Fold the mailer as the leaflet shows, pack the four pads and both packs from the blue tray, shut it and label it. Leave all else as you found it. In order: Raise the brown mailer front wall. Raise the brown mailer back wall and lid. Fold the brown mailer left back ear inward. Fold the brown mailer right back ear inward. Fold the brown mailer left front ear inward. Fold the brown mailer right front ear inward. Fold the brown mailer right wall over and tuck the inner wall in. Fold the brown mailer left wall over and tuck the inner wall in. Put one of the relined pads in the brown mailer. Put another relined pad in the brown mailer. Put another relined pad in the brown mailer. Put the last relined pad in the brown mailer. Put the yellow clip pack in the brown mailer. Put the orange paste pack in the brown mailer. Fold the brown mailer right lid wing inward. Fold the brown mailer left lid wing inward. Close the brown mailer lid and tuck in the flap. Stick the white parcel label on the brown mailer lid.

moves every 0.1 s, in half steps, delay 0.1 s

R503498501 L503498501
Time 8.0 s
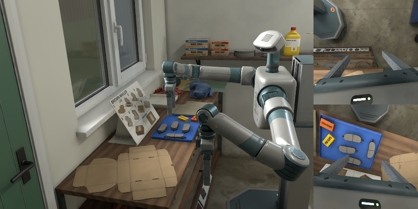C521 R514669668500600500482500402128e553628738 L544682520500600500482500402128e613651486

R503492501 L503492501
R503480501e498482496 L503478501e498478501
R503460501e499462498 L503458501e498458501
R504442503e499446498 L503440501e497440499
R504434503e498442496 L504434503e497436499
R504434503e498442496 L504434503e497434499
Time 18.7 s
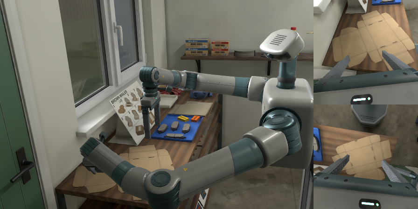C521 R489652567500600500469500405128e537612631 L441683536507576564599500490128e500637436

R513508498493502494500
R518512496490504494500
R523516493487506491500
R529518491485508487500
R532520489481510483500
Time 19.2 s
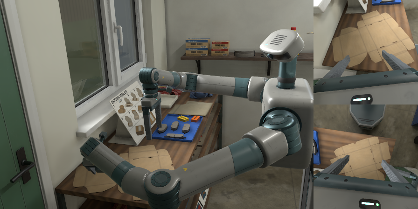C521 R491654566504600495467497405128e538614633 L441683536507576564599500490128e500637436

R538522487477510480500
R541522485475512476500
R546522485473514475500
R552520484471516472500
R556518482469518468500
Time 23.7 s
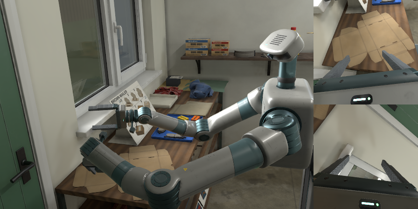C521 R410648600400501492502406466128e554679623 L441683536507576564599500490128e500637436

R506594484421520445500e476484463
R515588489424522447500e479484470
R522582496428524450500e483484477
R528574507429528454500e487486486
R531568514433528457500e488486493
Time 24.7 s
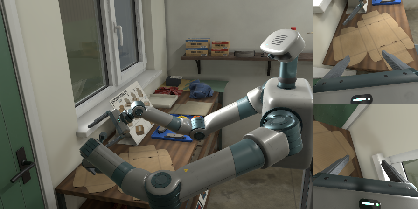C521 R413672596415551489453436561128e547673615 L441683534506576565600500490128e501637436

R502502508498500501500 B500500500
R502500508500500500500 L501498506
R500500504
hold
hold
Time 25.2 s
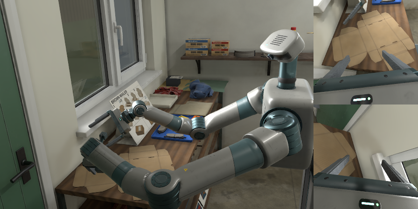C521 R414671597414550485452435559128e548674617 L441683536507576564599500490128e500638436

R506500504493506494460 L504500498500500500460
R530504503486512489460 L503522501500500500460
R555510503478518482460 L504546503500500500460
R569526505470522474460e516526492 L504566503500500500460
R561524513467526473460e511516495 L504568500500500500460
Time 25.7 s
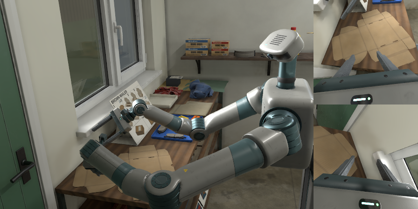C521 R417673597417554487453442567088e548675616 L441686535507576564600500490077e501639436

R546538522467526473460 L503550501500500500460
R534550530467526473460 L503528501500500500463
R523556535467526473480
R520558537467526473500
R518558538469526472500
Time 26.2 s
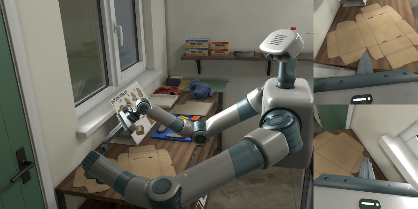C521 R426680601425565488458469585000e550679614 L441696535507576564600499490000e502644436

R517558536469526472500e490490485
R517558536469526472500e486490476
R518556533470524474500e485490469
R514540524478518482500e488492475
R510522513
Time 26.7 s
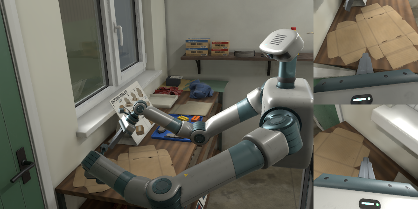C521 R429693608437576484471496596000e549678611 L441696535507576564600499490000e502644436

hold
hold
R503498501500500500500
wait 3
R504494505 L504498503
hold
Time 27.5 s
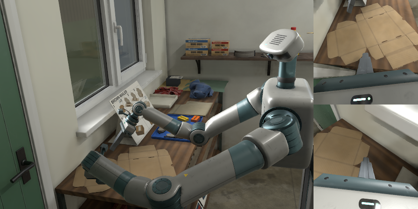C521 R430696610439578483475502597000e548678609 L441696535507576564600499490000e502644436

hold
hold
hold
R510528498 L507526510
R515556495 L513552518
R514568493 L514564520
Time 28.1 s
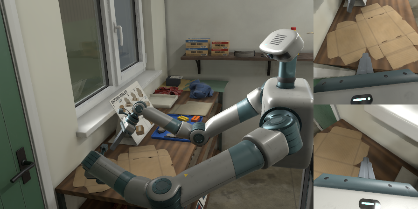C521 R430696610439578483475502597000e548678609 L441696535507576565600499490000e502644436

R509554496 L510552515
R505530497 L505530506
hold
hold
hold
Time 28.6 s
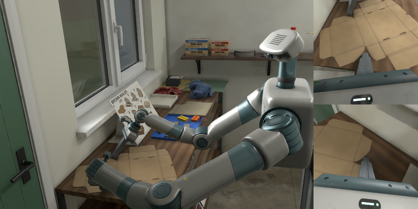C521 R432706609439577483475502597000e552683607 L442706538507576565600500490000e502649438

R507498492 L506498508
R513496485e500506482 L508496516
R516496477e502508471 L510496526
R518496478e502510466 L510496531
R529496491 L511496528
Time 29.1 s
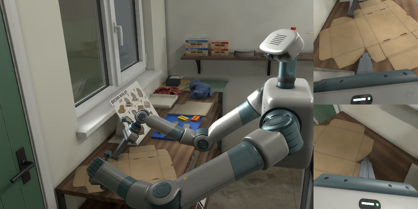C521 R433706606439577483475502597000e552684605 L443706540507576564600499490000e502649439

R543498506 L509496524
R554498516 L508496521
R560500520 L508496521
R562500519 L508498523
R561500517e529532495 L508498523
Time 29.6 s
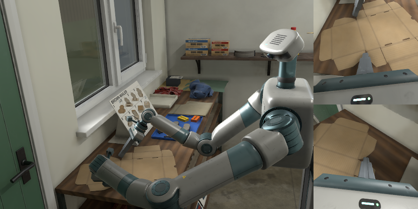C521 R442705608439577483475502597000e557690603 L444705545507576564600499490000e501649442

R561500517e527530483 L511498524
R563500517e527530483 L513496523
R565502516 L514496524
R565502516 L515498526e494496516
R567500515 L515498528
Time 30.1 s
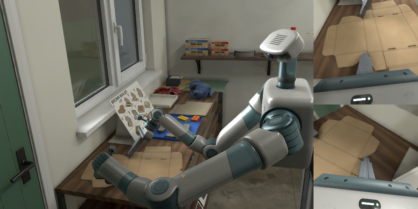C521 R454705611439577483475502597000e564697601 L446705549507576564600499490000e501650444

R567500515 L518500529
R568500512 L521500530
R565502511 L520500528
R548502508 L515500522
R529494504 L510494513
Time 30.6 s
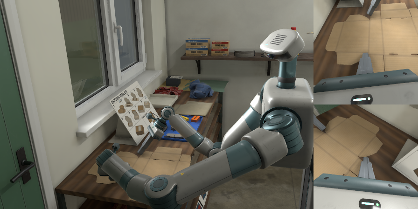C521 R467705613439577483476502597000e572704601 L449705554507576564600500490000e500649446

R517464503501496502500 L511464504503502501500
R520432500503490505500e483486521 L519434498508504498500
R537428485507482514500 L550434503517510499500
R555450467510472522500 L586462513526516494500
R566480453512468525500 L612492522532520494500
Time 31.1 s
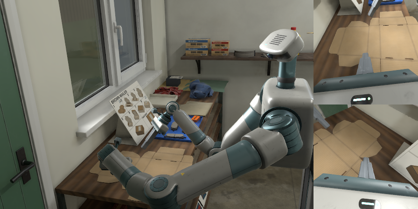C521 R473697613437575481470499595000e572704603 L454697556509573568599500487000e500647443

R570492447513464527500e582548514 L621506527536522492500
R571496444513464527500e588546518 L623508526539524493500
R573498443514462529500e593544518 L618508524536522492500
R575498443514462529500e590540508 L586504517528516493500
R575498443514462529500e590538504 L548502508
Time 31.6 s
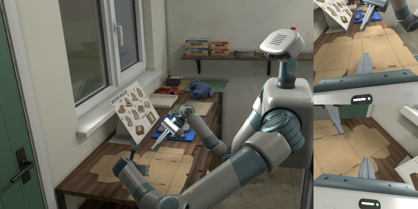C521 R487695602429564471449482584000e588713604 L478698560524554581596500472000e508660435

R575498444513464527500e588534505
R575498444513464527500
R577498444513464527500 L504498503
R576498442514462529500
R576498442514462529500 L503498501
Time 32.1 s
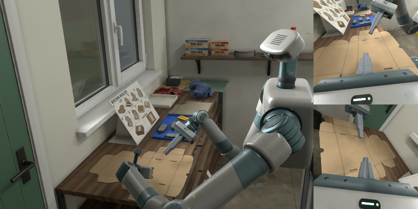C521 R502695590426554459435462567000e606720605 L481699561526549583595500470000e511664434

R576498442512462530500
R577498444511464528500
R579498443513464527500
R579498443514464529500
R579500443514462529500
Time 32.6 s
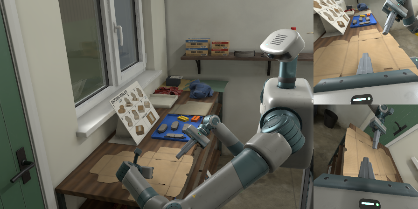C521 R517695578429544445431444544000e625723607 L481699561526549583595500470000e510664434

R579500443514462529500
R576500446512464525500
R556498460509474518500
hold
R512498492500494504500
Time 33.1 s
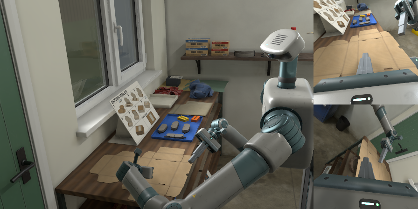C521 R531695568436538433434428523000e640723611 L481699561526549583595500470000e510664434

hold
hold
hold
R500522496500500500540 L497508495500500500540
R494542492500500500540 L492518488500500500540
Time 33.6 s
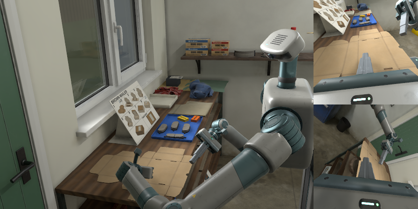C521 R532695567437537432434428522000e642723611 L481699561526549583595500470002e510664434

R480554494500500500540e509504478 L492530488500500500538
R470548501500500500535e492504484 L497536493
R471530505e485502492 L502542499
R482512504e484500499 L501540502
R481492507e471500505 L503530501
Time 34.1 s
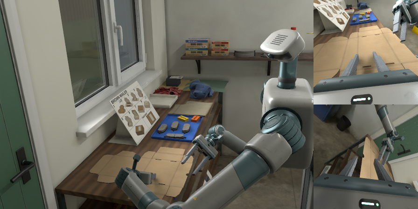C521 R527704567437537432434428522065e643723608 L480704560526549583595500470056e512667435

R473476508
R468458511
R469444510 L504530498494500501500
R469436510502502499500
R459434513503504501500
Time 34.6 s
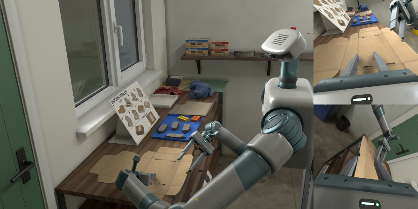C521 R523698568437537432434428521067e635723611 L480704560526547584595500470056e512668435

R448442516504508500500
R436456519507510501500
R430474520509512500500
R426492522511514499500
R426514522510514498500
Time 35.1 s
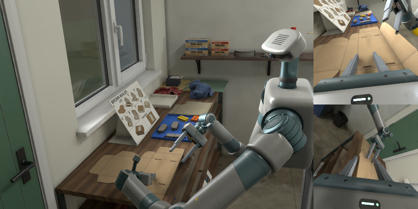C521 R513688571435541436434428521066e618721615 L480704560526547585595500470056e512668435

R432528521511514499500
R452526516
R477514508
R516490497499498503500
R549476488494494501500e521504499 L502524495
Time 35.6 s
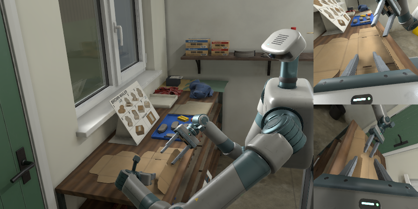C521 R503692574431545443435428522065e611719614 L480704560526546585595500470056e512668435

R566480484489492492500 L490496487494500501500
R565496487491496480500 L472466478498498501500
R548516495494500468500 L436460468504496498500e487478502
R537524498497504461500 L403462464512496497500e483486521
R528530502497506457500 L381484459516496497500e482500546
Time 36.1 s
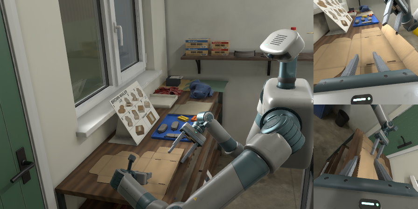C521 R513691572438549438426437524065e614720615 L473701556526546585596500471056e512667434

R522534505499508456500 L372496459520494495500e477506564
R518532505499508456500e460482523 L376500462520494495500
R520530504500508458500e463478539 L380500462520494495500
R515522504500506467500e473478541 L411500471514496498500
Re485486529 L448498485508496498500
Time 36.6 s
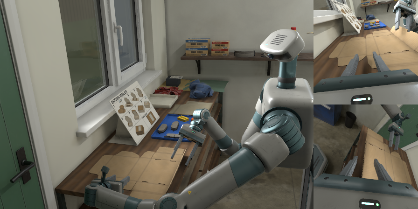C521 R517697572452565441412462529065e607717618 L448700548525533591597499474056e507666446

hold
hold
hold
L503500501
hold
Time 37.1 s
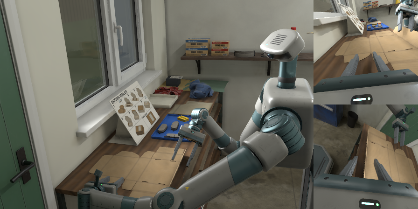C521 R518699573455567441411467530065e605715622 L443700547524531592597500475056e505665452

hold
R502500499
L504500500
hold
R502500499
hold
